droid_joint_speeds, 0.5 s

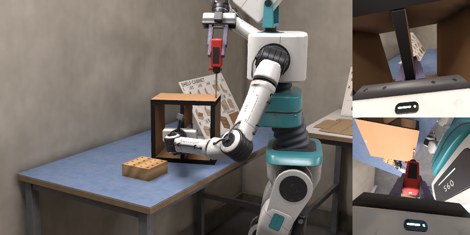R joints 117 35 -69 120 127 -78 4, 273 5 428, 0 50 -87, -100 -1 0, 42. L joints 18 33 -43 91 132 -54 81, 392 -27 127, 1 -100 2, -100 -1 0, 18. Torso joints 379. Base. Camera -29 2007 605, 22 -95 -21, -97 -22 0

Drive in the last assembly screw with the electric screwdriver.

[-0.01, 0.01, 0.00, 0.01, -0.01, 0.00, 0.00, 0.75, 0.00, 0.00, 0.00, 0.00, 0.00, 0.00, 0.00, 1.00, 0.000, 0.000, 0.000, 0.000]
